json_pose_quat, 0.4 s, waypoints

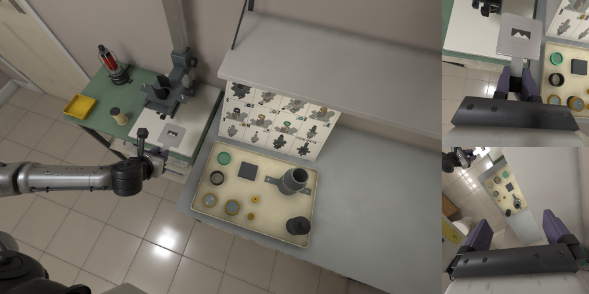R 554 18 711, 6 15 -99, 97 -23 2, 94. L 370 314 172, 70 6 -71, 8 -100 0, 22. Base. Head 24 66. Camera 214 24 817, 37 17 -91, 41 -91 0
{"right": {"position": [0.554, 0.018, 0.711], "rotation": [0.042, -0.782, -0.618, -0.071], "gripper": 0.094}, "left": {"position": [0.370, 0.314, 0.172], "rotation": [0.016, -0.923, -0.038, -0.382], "gripper": 0.022}, "base": [0.000, 0.000, 0.000], "head": [0.420, 1.152]}

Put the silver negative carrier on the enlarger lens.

{"left": {"position": [0.366, 0.397, 0.197], "rotation": [0.016, -0.923, -0.039, -0.384], "gripper": 0.000}}
